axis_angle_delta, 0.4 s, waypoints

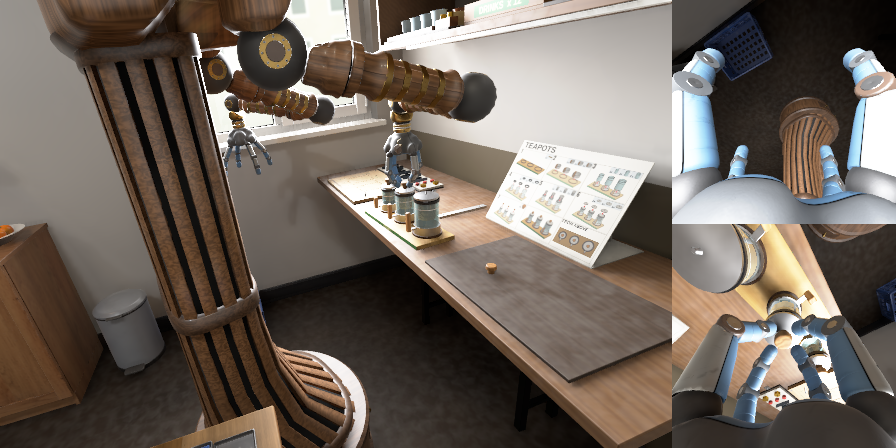R 640 56 169, 0 0 -100, 8 100 0, 38, tips 0 -29 179, 29 0 178, 0 29 179, -28 0 179. L 267 688 209, 0 0 -100, 100 7 0, 195, tips 0 110 179, 110 0 179, 0 -110 179, -110 0 179. Base. Camera -200 -908 570, 45 80 -39, 84 -52 -12

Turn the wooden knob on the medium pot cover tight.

right position: 0.0 0.1 0.0; rotation: 0.00 0.01 1.00 44.1; thumb: 0.0 0.0 0.0; index: 0.0 0.0 0.0; middle: 0.0 0.0 0.0; ring: 0.1 0.0 0.0
left position: 0.0 0.0 0.0; rotation: -0.72 0.26 -0.64 0.2
base: 0.0 0.0 0.0
